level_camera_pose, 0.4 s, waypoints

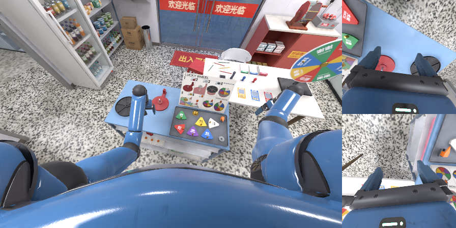R 665 702 416, 0 100 0, -100 0 -3, 94. L -172 701 420, 0 100 0, -100 0 -3, 94. Base. Camera 904, 0 86 50, 100 0 0
R666675354500600500400500497094 L457675355500600500400500497094 B500500500

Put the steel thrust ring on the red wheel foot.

B552597473
